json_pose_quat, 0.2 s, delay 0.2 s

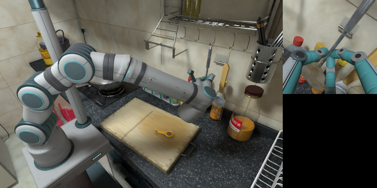R 345 713 1082, -29 95 -9, 96 30 0, 4, tips 0 -14 179, 8 7 176, -8 7 176. Camera 673 1 1538, -62 53 -58, 69 72 -8
{"arm": {"position": [0.345, 0.713, 1.082], "rotation": [0.545, -0.438, -0.592, -0.400], "gripper": 0.004, "thumb": [0.000, -0.014, 0.179], "index": [0.008, 0.007, 0.176], "middle": [-0.008, 0.007, 0.176]}}

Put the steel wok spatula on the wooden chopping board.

{"arm": {"position": [0.345, 0.691, 1.094], "rotation": [0.545, -0.438, -0.593, -0.400], "gripper": 0.000, "thumb": [0.000, 0.004, 0.168], "index": [-0.004, -0.007, 0.165], "middle": [0.003, -0.007, 0.166]}}
